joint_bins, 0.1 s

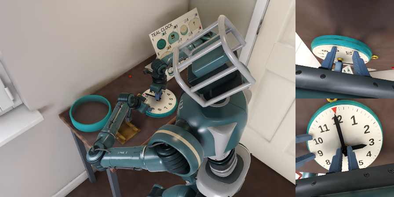R joints 81 50 -93 120 -100 84 62, 376 -178 50, -1 0 -100, 16 -99 0, 14. L joints 61 21 -79 100 81 -59 -27, 390 -89 37, -9 -62 -78, 99 -13 -1, 40. Torso joints 333. Base. Camera -155 643 1093, 40 -55 -74, -81 -58 -1

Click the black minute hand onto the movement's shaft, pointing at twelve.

128 128 128 128 128 128 128 14 128 128 128 128 128 128 128 94 128 128 128 128
